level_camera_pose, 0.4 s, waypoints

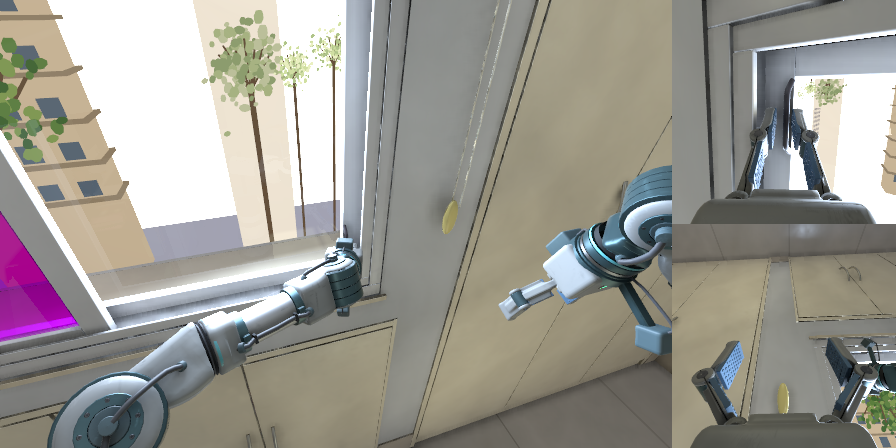R 297 365 327, -10 95 31, -96 -1 -29, 96. L 25 455 573, 9 41 91, -99 0 10, 19. Base. Head -17 34. Camera 1607, 0 56 83, 100 0 0
R574591332490595531404499471096 L506614393509541591401500510019 B500500500 E500500

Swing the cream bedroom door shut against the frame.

R574591331490595531404500471096 L501607377511540591401502510019 B500501500
